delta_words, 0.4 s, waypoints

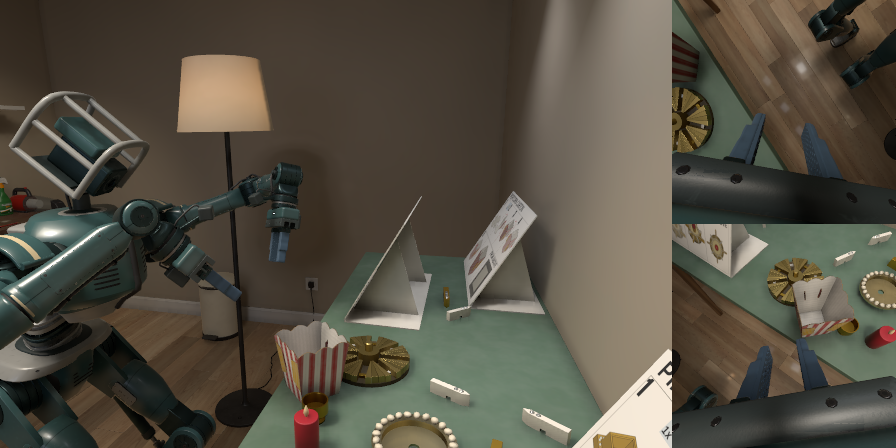R -201 297 757, 64 72 26, 50 -13 -85, 30. L -151 317 1035, -13 94 -32, -48 22 85, 44. Base. Camera 1291, 0 22 98, 100 1 0

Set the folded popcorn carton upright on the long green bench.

done
